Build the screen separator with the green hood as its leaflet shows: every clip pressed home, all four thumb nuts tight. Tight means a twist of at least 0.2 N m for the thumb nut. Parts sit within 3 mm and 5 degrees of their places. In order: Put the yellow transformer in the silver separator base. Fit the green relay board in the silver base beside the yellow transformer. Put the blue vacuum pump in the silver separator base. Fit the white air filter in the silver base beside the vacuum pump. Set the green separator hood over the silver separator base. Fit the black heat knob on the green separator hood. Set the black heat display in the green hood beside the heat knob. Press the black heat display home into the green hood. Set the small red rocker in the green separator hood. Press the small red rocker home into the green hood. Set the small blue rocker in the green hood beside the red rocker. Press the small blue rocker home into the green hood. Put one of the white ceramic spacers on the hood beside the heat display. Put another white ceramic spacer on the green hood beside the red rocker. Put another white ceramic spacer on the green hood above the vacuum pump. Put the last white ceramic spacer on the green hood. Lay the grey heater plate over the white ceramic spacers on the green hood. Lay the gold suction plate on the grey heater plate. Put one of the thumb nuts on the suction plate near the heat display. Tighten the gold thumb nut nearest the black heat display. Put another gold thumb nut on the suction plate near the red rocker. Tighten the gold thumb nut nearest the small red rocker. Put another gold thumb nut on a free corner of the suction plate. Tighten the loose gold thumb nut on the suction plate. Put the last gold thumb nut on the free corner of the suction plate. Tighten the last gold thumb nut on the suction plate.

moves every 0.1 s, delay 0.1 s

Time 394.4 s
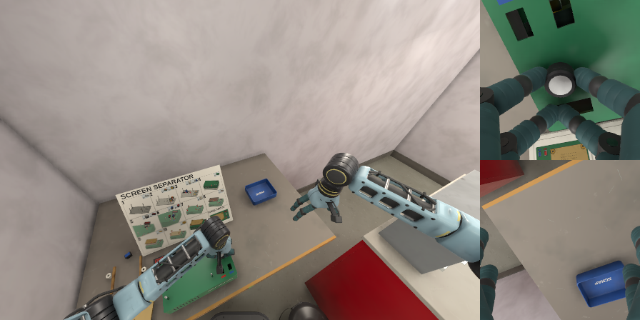C543 R565631322500600500400500500111t519434631i519566631m481566631r481434631e617578266 L483676306499600508401500488018t519517630i519483630m481493630r481504631e426620250 E500543

L499505500
hold
hold
L499505500
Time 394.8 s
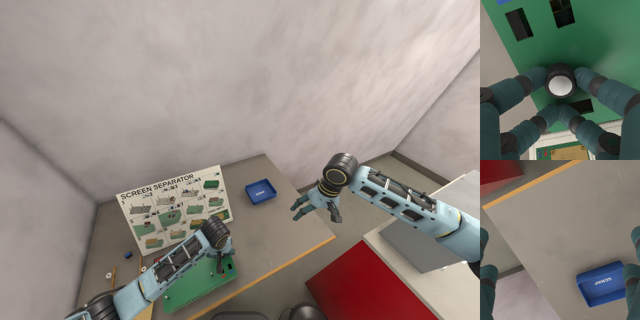C543 R565631322500600500400500500111t519434631i519566631m481566631r481434631e617578266 L483676307499600507401500488018t519517630i519484630m481493630r481504631e426620251 E500543

hold
hold
L499506499
hold
L499505499
Li500520492
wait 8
L499500500500500500500
hold
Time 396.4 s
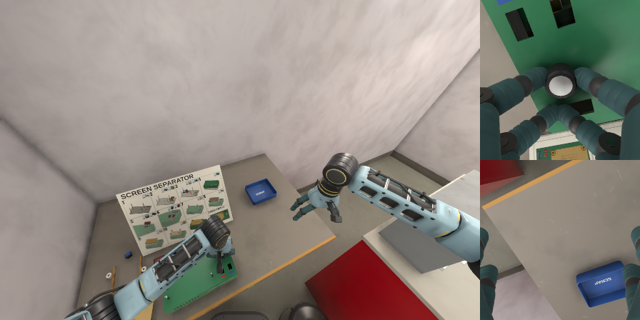C543 R565631322500600500400500500111t519434631i519566631m481566631r481434631e617578266 L483676307499600507401500488018t519517630i519484630m481493630r481504631e427620251 E500543

hold
hold
L499500499
L499500499500500500500
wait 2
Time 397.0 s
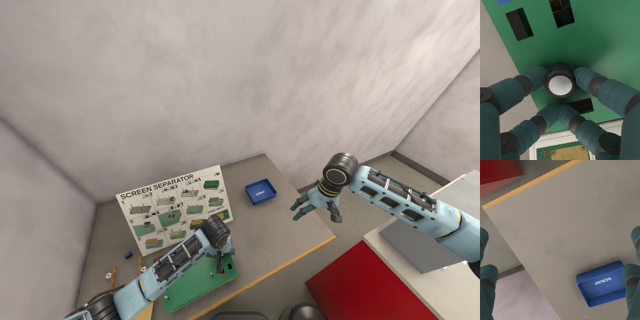C543 R565631322500600500400500500111t519434631i519566631m481566631r481434631e617578266 L483675306499600507401500488018t519517630i519483630m481493630r481504631e427620250 E500543

hold
L499500499
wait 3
Lt500492497i500514495m500513493r500486492
Lt500498500i500503499m500503499r500497499
Lt500502500i500498500m500498500r500502500
Lt500503500i500497500m500497500r500504500
Lt500507500i500494500m500491500r500508500
Lt500509500i500491500m500486500r500517500
Lt500505501i500495500r500516500
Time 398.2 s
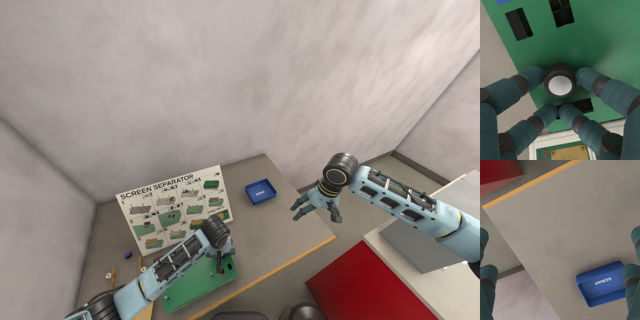C543 R565631322500600500400500500111t519434631i519566631m481566631r481434631e617578266 L483676306499600507401500488029t519523630i519478631m481487631r481510631e426620250 E500543

Lt500499501i500499500m500491500
hold
hold
hold
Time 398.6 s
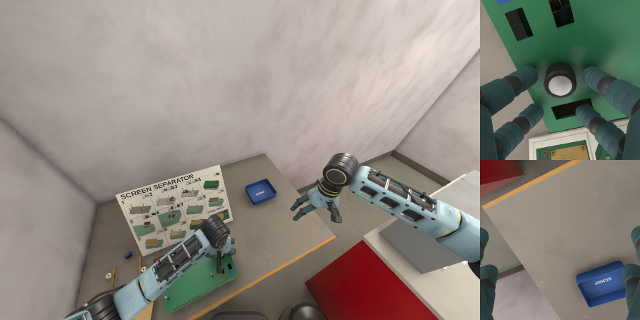C543 R565631322500600500400500500111t519434631i519566631m481566631r481434631e617578266 L483676306499600507401500488033t519524631i519475631m481476631r481524631e427620250 E500543

L499501499
L499500499501500500500
L499494499
L499488499
L499487501501500500500
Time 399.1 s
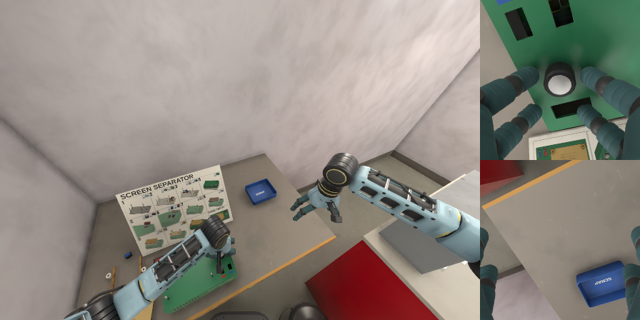C543 R565631322500600500400500500111t519434631i519566631m481566631r481434631e617578266 L483674306499600507401500488032t519524631i519475631m481476631r481524631e426620250 E500543

L500489503502500500500
hold
hold
hold
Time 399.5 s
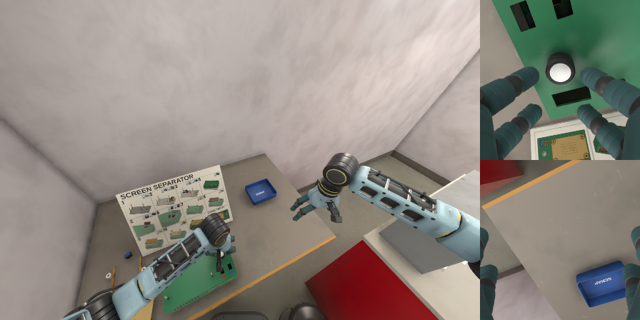C543 R565631322500600500400500500111t519434631i519566631m481566631r481434631e617578266 L483672307499600509401500488032t519524631i519475631m481476631r481524631e426620251 E500543

hold
Lt500495500i500504500m500504500r500495500
hold
Lt500495500m500504500
Lt500495500i500504500m500504500r500495500
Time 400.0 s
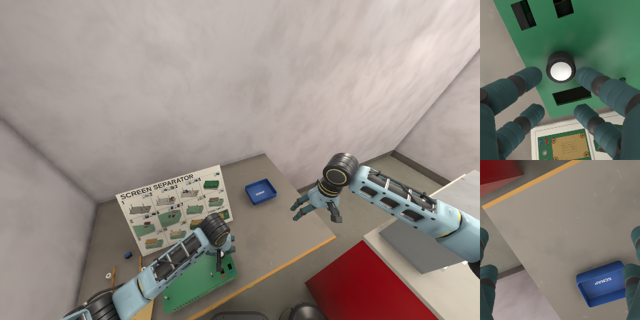C543 R565631322500600500400500500111t519434631i519566631m481566631r481434631e617578266 L483671307499600509401500488024t519519631i519479631m481479631r481520631e426620251 E500543

Lt500495500m500504500r500495500
Lt500495500i500504500m500504500
Lt500495500i500504500m500504500r500495500
Lt500495500m500504500r500495500
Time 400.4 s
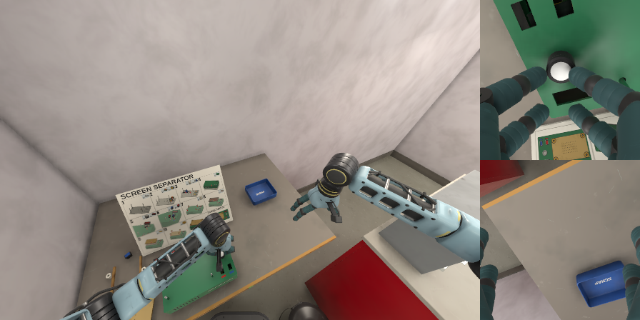C543 R565631322500600500400500500111t519434631i519566631m481566631r481434631e617578266 L483671307499600509401500488015t519514631i519482631m481483631r481515631e426620251 E500543

Lt500495500i500504500m500504500
Lt500500499m500504500r500495500
Lt500500499i500504500m500504500r500495500
Lm500504500r500495500
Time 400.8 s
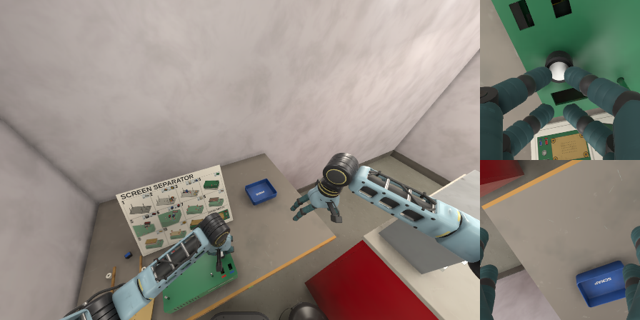C543 R565631322500600500400500500111t519434631i519566631m481566631r481434631e617578266 L483671307499600509401500488009t519511631i519487630m481488631r481509631e426620251 E500543

Li500504500m500504500r500495500
Lt500501500m500504500
Li500504500m500504500
Lt500498499i500502499m500503499r500497498
Lt500495498i500507497m500507496r500492496
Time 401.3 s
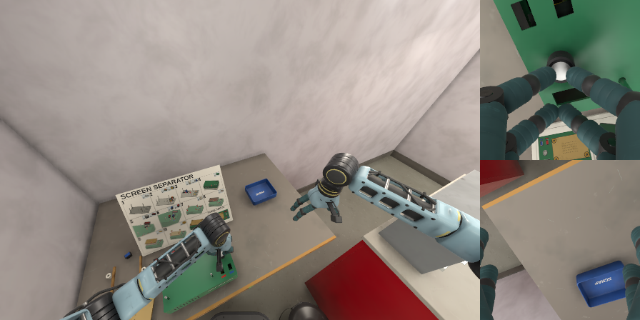C543 R565631322500600500400500500111t519434631i519566631m481566631r481434631e617578266 L483671307499600509401500488006t519512630i519489631m481492631r481505631e426620251 E500543

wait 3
Lm500506498
L498501499
L499500499
Lr500493497
hold
hold
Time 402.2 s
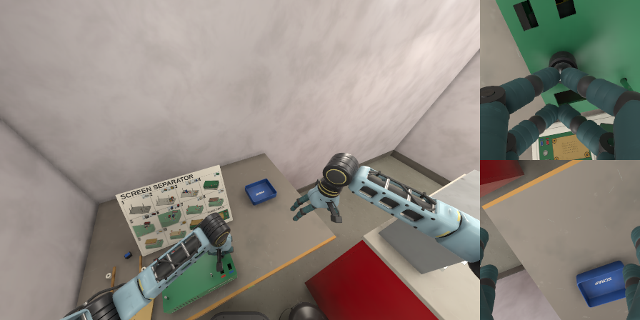C543 R565631322500600500400500500111t519434631i519566631m481566631r481434631e617578266 L483671307499600509401500488000t519508629i519492629m481492630r481504630e426620251 E500543

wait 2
L498502499
L498505499
L498507500
L498508500
L498509500
L498509500t500499500i500504499m500508497r500492496
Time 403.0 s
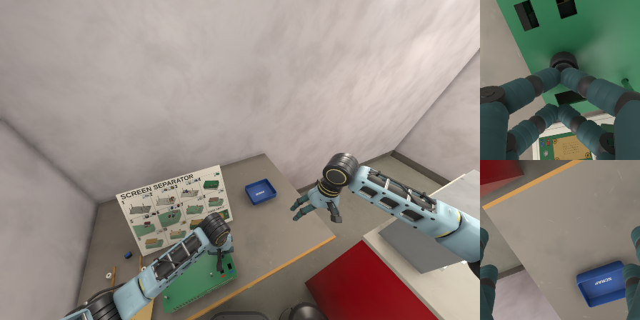C543 R565631322500600500400500500111t519434631i519566631m481566631r481434631e617578266 L483672308499600509401500488000t519508628i519493629m481492630r481504630e426620252 E500543

L498510500t500498500i500505499m500509496r500491496
Lt500497500i500506498m500510495r500489495
Lt500496499i500507497m500511494r500488494
Li500509497m500512494r500487493
Lt500495499i500509496m500514493r500486492
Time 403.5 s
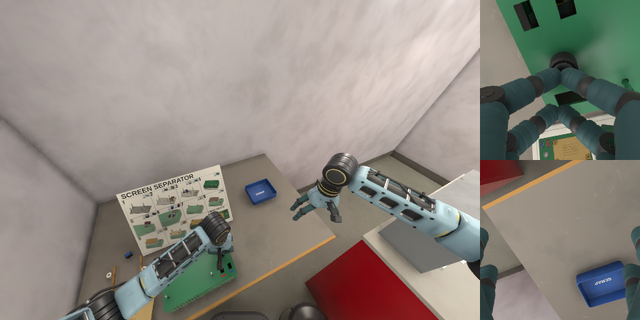C543 R565631322500600500400500500111t519434631i519566631m481566631r481434631e617578267 L483672308499600508401500488000t519507628i519494628m481493630r481504630e427620252 E500543

Li500510496m500515493r500485492
Lt500494498i500511495m500516492r500484491
L498510499t500494498i500512495m500517491r500483490
Lt500493498i500513494m500518490r500482489
Lt500493498i500514494m500519490r500481489
Lt500492497m500520489r500480488
Li500514493
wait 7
L499499500501500500500t500493498i500513494m500518490r500482489
L498496499t500501501i500504499m500508495r500493495
L498489499t500512503i500489503m500492500r500511500
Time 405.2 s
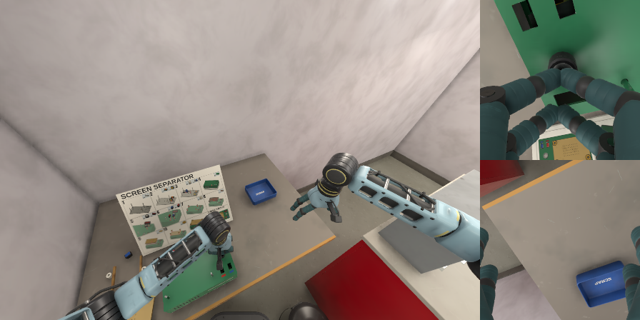C543 R565631322500600500400500500111t519434631i519566631m481566631r481434631e617578266 L483672308499600507401500488000t519506628i519495628m481493630r481504630e427620252 E500543

L498482498t500518503i500481503m500483501r500520501
L498476498r500519502
L496476499
L497483500r500506500
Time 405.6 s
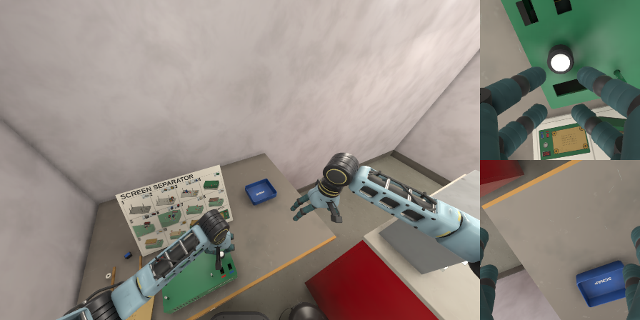C543 R565630322500600500400500500111t519434631i519566631m481566631r481434631e617578266 L482665307499600509401500488029t519523631i519478631m481478631r481522631e426619252 E500543

hold
L498497500m500499500
hold
hold
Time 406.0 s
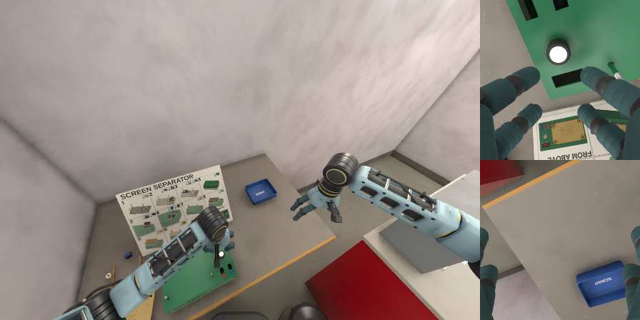C543 R565631322500600500400500500111t519434631i519566631m481566631r481434631e617578266 L482663308499600508401500488032t519524631i519476631m481476631r481524631e425619252 E500543

hold
hold
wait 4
L492499498500493500500
L484499498499486499500
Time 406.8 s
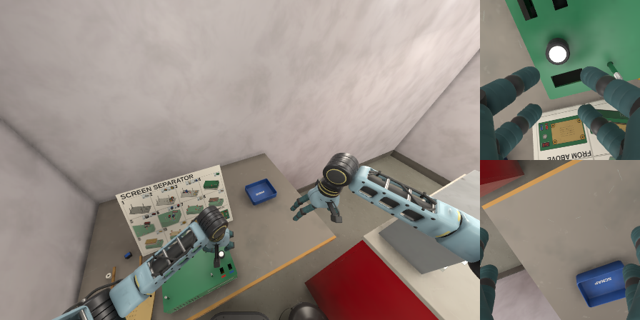C543 R565631322500600500400500500111t519434631i519566631m481566631r481434631e617578266 L481663308499600508401500487032t519524631i519476631m481476631r481524631e425619252 E500543

L477499498499481499500
L475499498499479499500
L474499497499479499500
L475499497498478499500
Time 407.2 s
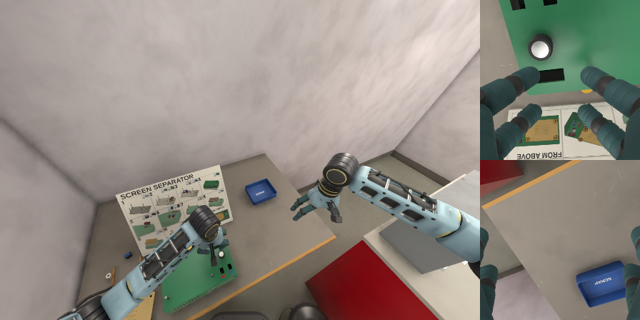C543 R565631322500600500400500500111t519434631i519566631m481566631r481434631e617578266 L474663307499600507406501465032t519524631i519476631m481476631r481524631e423619248 E500543

L474499497498478499500
L474499497498478499500
L474498497499479499500
L474499497499479499500
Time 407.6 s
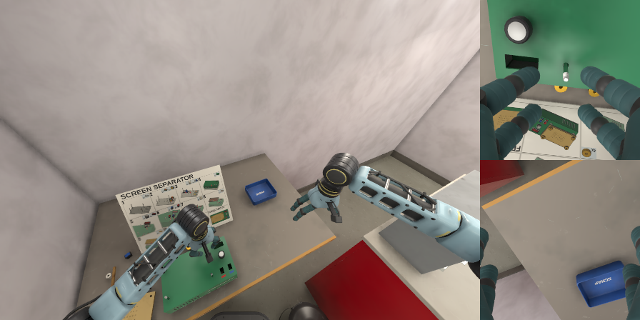C543 R565631322500600500400500500111t519434631i519566631m481566631r481434631e617578266 L466662306499600504417502444032t519524631i519476631m481476631r481524631e420620243 E500543

L474499497499479499500
L474500497498478499500
L475500497498478499500
L475500498498478499500
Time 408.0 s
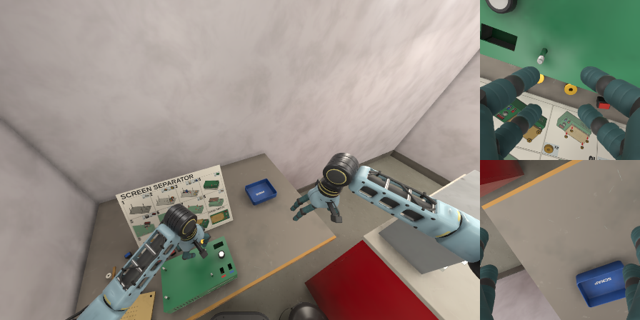C543 R565631322500600500400500500111t519434631i519566631m481566631r481434631e617578266 L458662306500600502434502425032t519524631i519476631m481476631r481524631e419619239 E500543

L473500498499478499500
L471501497500477500500
L471501495500477500500
L471501494500477500500
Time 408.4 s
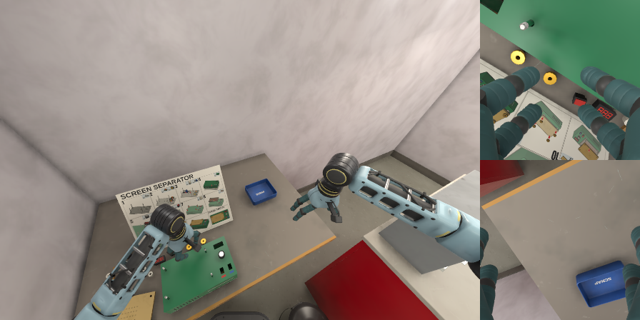C543 R565631322500600500400500500111t519434631i519566631m481566631r481434631e617578266 L450662305501600502452502412032t519524631i519476631m481476631r481524631e418619236 E500543

L471502494500477500500
L471502495500476500500e504501486
L470502495500476500500
L470501496500476500500
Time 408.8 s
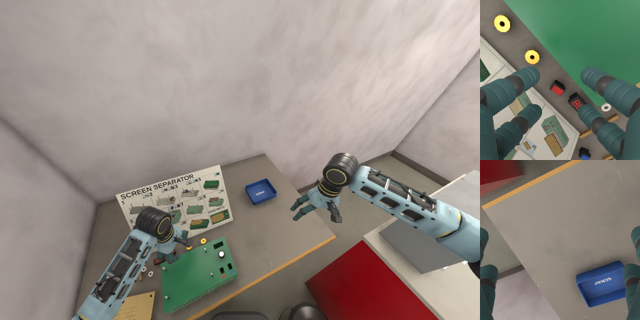C543 R565631322500600500400500500111t519434631i519566631m481566631r481434631e617578266 L440663304501600502480502402032t519524631i519476631m481476631r481524631e419619230 E500543

L470501495500477500500
L470502495500477500500
L471502495500477501500
L471504496500477501500
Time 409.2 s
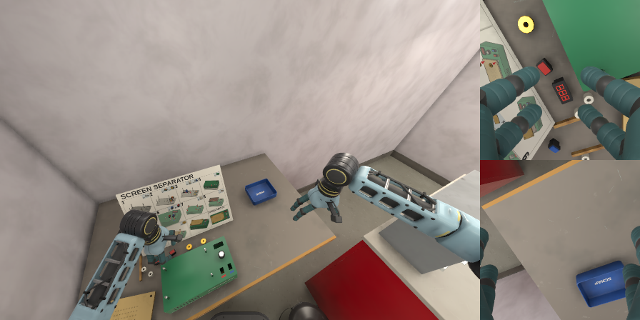C543 R565631322500600500400500500111t519434631i519566631m481566631r481434631e617578266 L431664302501600502503502400032t519524631i519476631m481476631r481524631e419619227 E500543

L469512497500478500500
L467521499500479500500
L466528500500480500500
L467530501500482500500
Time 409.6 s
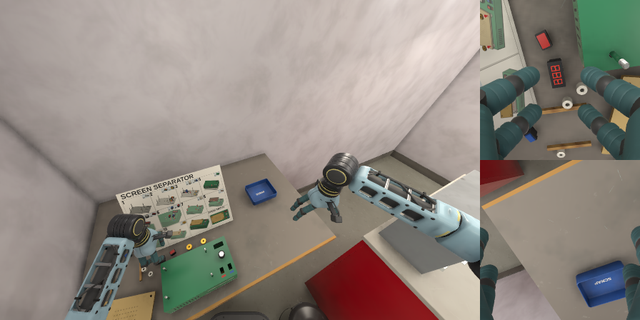C543 R565631322500600500400500500111t519434631i519566631m481566631r481434631e617578266 L421668302501600501527501404032t519524631i519476631m481476631r481524631e421619225 E500543

L476522501500487501500
hold
hold
hold
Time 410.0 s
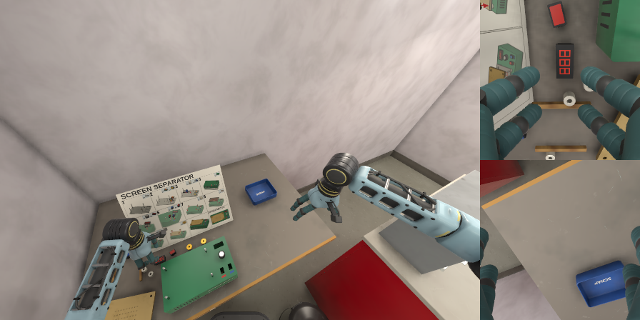C543 R565630322501600500400501500111t519434631i519566631m481566631r481434631e618578266 L414675302500600501540501408032t519524631i519476631m481476631r481524631e422620225 E500543

hold
hold
hold
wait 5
L496505496499500502500t500498500i500502500m500503500r500497500
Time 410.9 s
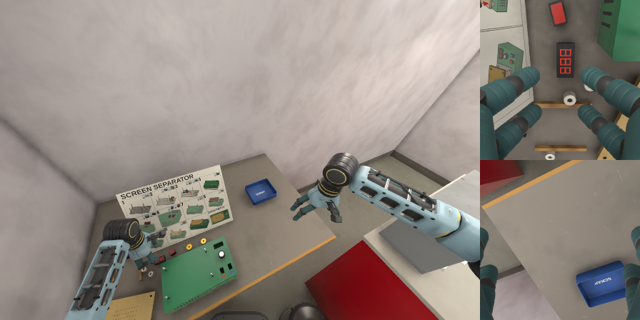C543 R565631322500600500400500500111t519434631i519566631m481566631r481434631e618578266 L414675302500600501540501408032t519524631i519476631m481476631r481524631e421620225 E500543

L493511494498499505500t500495499i500507498m500508498r500492498
L490515491497499508500t499500500i500500501m500501500r500499500
L489516491497499509500t500501500m500498500
L488516491496499510500i500497501r500504501
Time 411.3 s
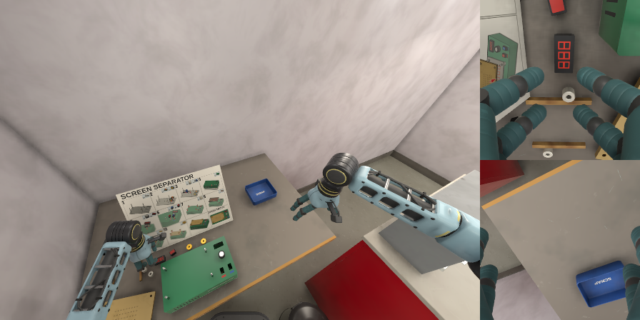C543 R565631322501600500400501500111t519434631i519566631m481566631r481434631e618578266 L411678301495600499541501409027t519522631i519479630m481480630r481520630e421620225 E500543

L489515492496499509500
L492510494
hold
L498502498500500502500
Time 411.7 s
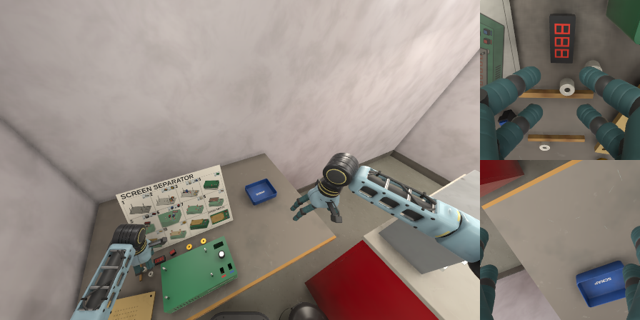C543 R565631322501600500400501500111t519434631i519566631m481566631r481434631e618578266 L408683298486599495542501409030t519523631i519477631m481477631r481523631e421620225 E500543

hold
hold
hold
hold
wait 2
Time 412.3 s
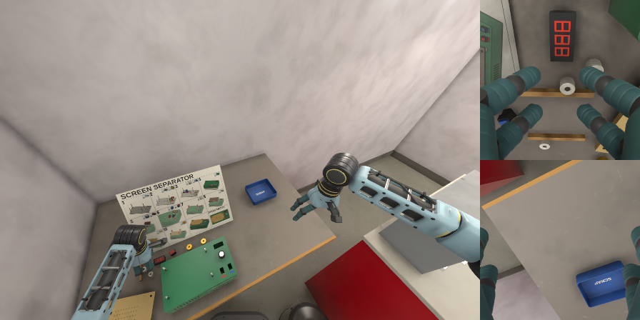C543 R565631322501600500400501500111t519434631i519566631m481566631r481434631e618578266 L408683298484599495542502409030t519523631i519477631m481477631r481523631e421620225 E500543

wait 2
L500501499
L501503499
L501505499
L501506499
L501507499
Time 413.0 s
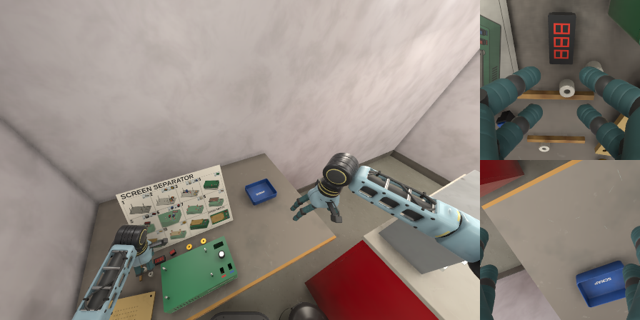C543 R565631322501600500400501500111t519434631i519566631m481566631r481434631e618578266 L408684298484599495542502409030t519523631i519477631m481477631r481524631e421620225 E500543

L501507499
L501507499
L501507499
L501507499
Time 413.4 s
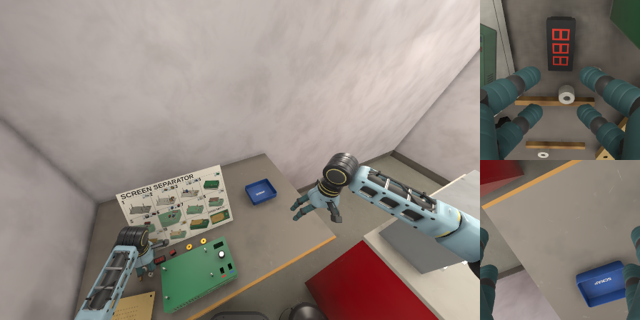C543 R565631322501600500400501500111t519434631i519566631m481566631r481434631e618578266 L408687298484599495542502409030t519523631i519477631m481477631r481524631e422620226 E500543

L501507499
L500507499
L500507499
L500507499
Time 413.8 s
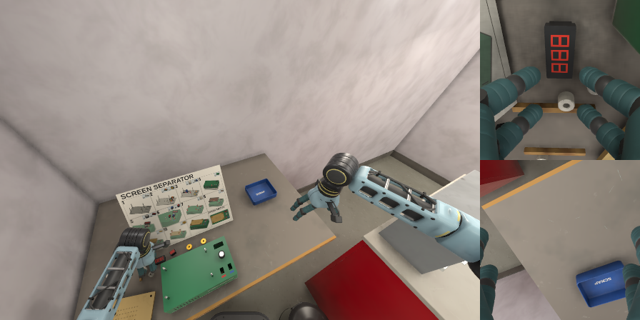C543 R565631322501600500400501500111t519434631i519566631m481566631r481434631e618578266 L409689298484599495542502409030t519523631i519477631m481477631r481524631e422620226 E500543

L500506499
hold
hold
hold
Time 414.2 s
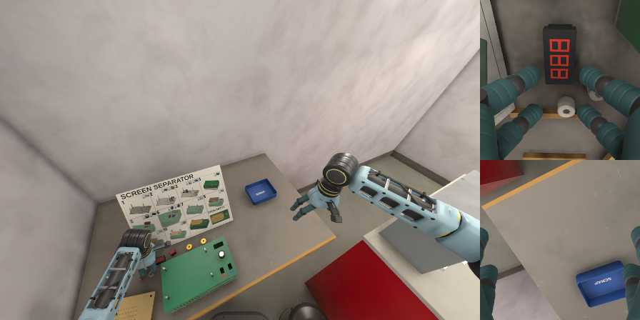C543 R565631322501600500400501500111t519434631i519566631m481566631r481434631e618578266 L409691298484599495542502409030t519523631i519477631m481477631r481524631e422620226 E500543

hold
hold
L499499499
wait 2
Lt500496500i500505500m500504500r500495500
hold
Lt500496500i500505500r500495500
Lt500496500i500505500m500504500r500495500
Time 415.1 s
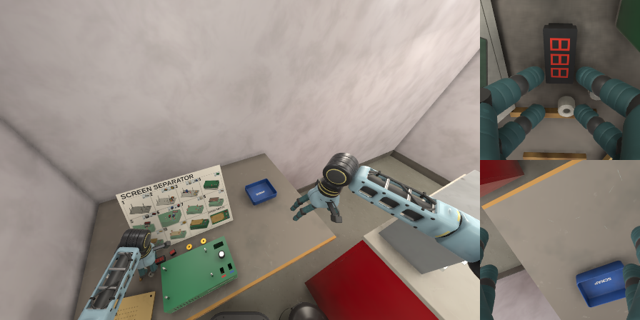C543 R565631322501600500400501500111t519434631i519566631m481566631r481434631e618578266 L408691298484599495542502409023t519520631i519480631m481479631r481520631e422620226 E500543

Lt500496500i500505500m500504500r500495500
Lt500498500i500502500r500495500
Lt500501500i500500499m500504501r500495500
Li500500499m500504500r500495500
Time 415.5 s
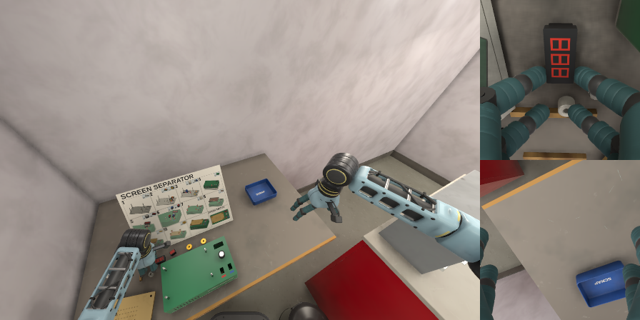C543 R565631322501600500400501500111t519434631i519566631m481566631r481434631e617578266 L408691298484599495542502409019t519518631i519482632m481483631r481515631e422620226 E500543

Lm500504500r500495500
Lm500505500r500495500
Lm500505500r500495500
Lm500504500r500495500
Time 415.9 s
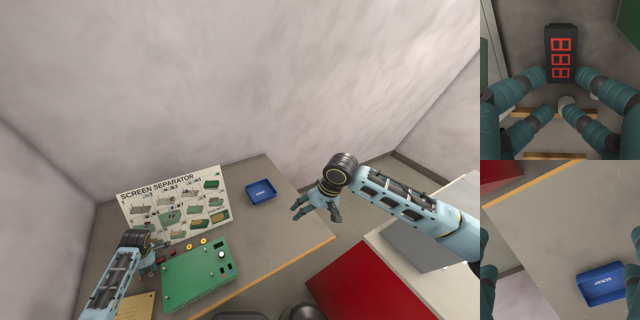C543 R565631322501600500400501500111t519434631i519566631m481566631r481434631e618578266 L408691298484599495542502409021t519519631i519482631m481488631r481509631e422620226 E500543

Lm500505500r500496500
Lm500505500
Lm500505500
Lt500496499i500506498m500506497r500494497
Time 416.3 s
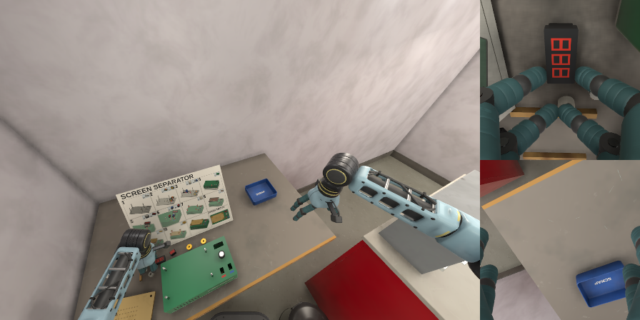C543 R565631322500600500400500500111t519434631i519566631m481566631r481434631e617578266 L408691298484599495542502409021t519519631i519482631m481492632r481506631e422620226 E500543

Lt500489496i500516494m500515492r500484492
Lt500483493i500524489m500523486r500476485
Lt500483493i500524489m500523486r500475485
Lt500485494m500523486
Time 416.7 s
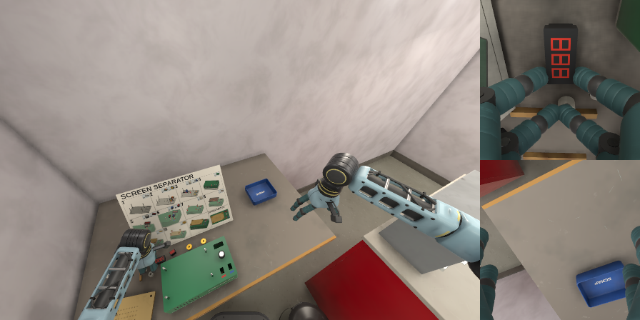C543 R565631322501600500400501500111t519434631i519566631m481566631r481434631e618578266 L408691298484599495542502409016t519516630i519484630m481494631r481504631e422620226 E500543

L500499499i500524489
L500496499
L500492499
L500486500
L500481499
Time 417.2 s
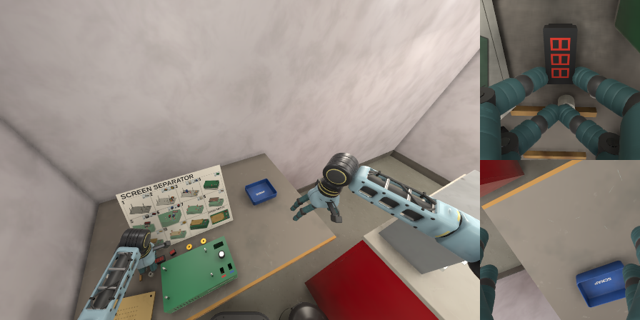C543 R565631322501600500400501500111t519434631i519566631m481566631r481434631e618578266 L409689298484599495542502409016t519516630i519484630m481494631r481504631e422620226 E500543

L499475499
L499474499
L499480500
hold
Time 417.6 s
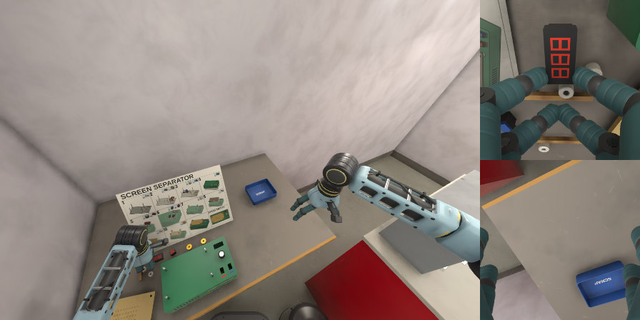C543 R565631322501600500400501500111t519434631i519566631m481566631r481434631e618578266 L408682298484599495542502409016t519516630i519484630m481494631r481504631e421620225 E500543

hold
hold
L500499499
hold
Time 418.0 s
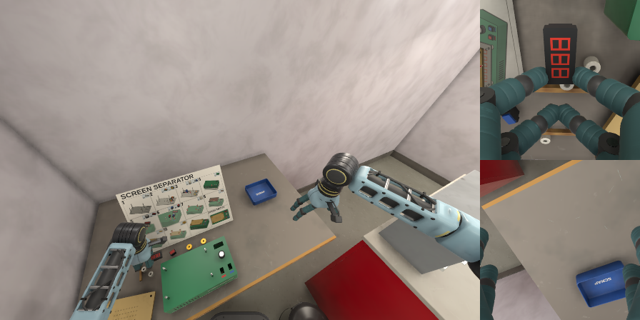C543 R565631322501600500400501500111t519434631i519566631m481566631r481434631e618578266 L408680298484599495542502409016t519516630i519484630m481494631r481504631e421620225 E500543

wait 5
L503490499
L506481498
L509473496
L510472495
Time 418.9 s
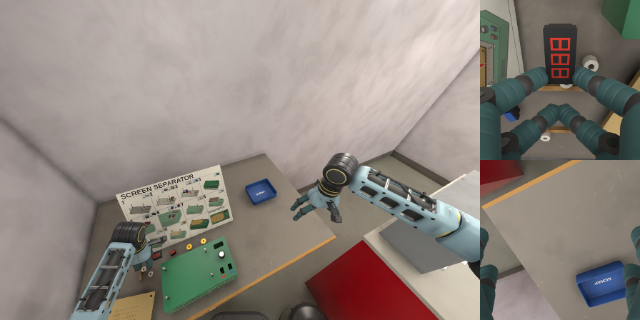C543 R565631322501600500400501500111t519434631i519566631m481566631r481434631e618578266 L410676298484599495542502409016t519516630i519484630m481494631r481504631e421619224 E500543

L510475495500506500500
L510479496500513500500
L511482496499519500500
L511484497499521500500
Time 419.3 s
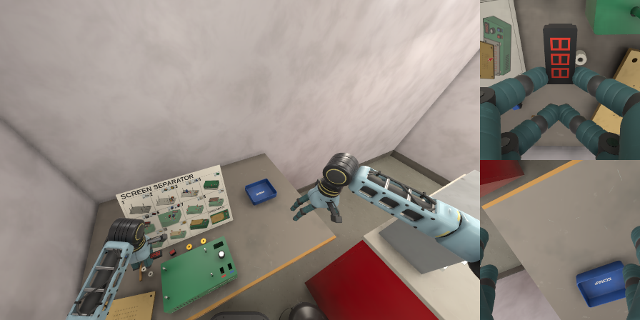C543 R565631322500600500400500500111t519434631i519566631m481566631r481434631e617578266 L413668297484599497534502406016t519516630i519484630m481494631r481504631e419618222 E500543

L511484497499522500500
L511485497500522500500
L510485497500522500500
L510486497500521500500
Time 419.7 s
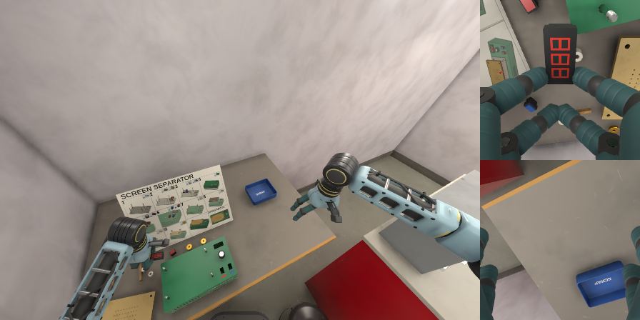C543 R565631322501600500400501500111t519434631i519566631m481566631r481434631e618578266 L417663297483599500510502401016t519516630i519484630m481494631r481504631e415616221 E500543

L507490497500515500500
L503494498500509500500
hold
hold
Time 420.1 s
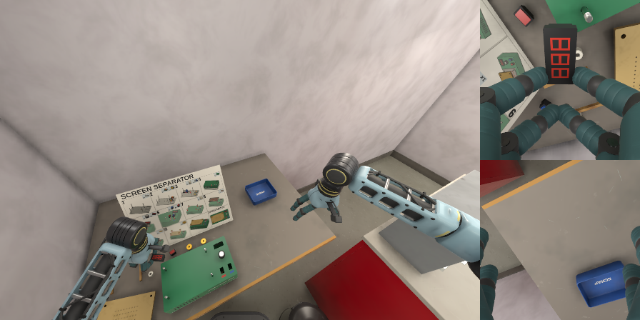C543 R565631322501600500400501500111t519434631i519566631m481566631r481434631e618578266 L419660296483598503494502400016t519516630i519484630m481494631r481504631e413615220 E500543

hold
hold
L502500500500502499500
L506501501500508499500i500525488e502501501
L513502503500518499500e504502502
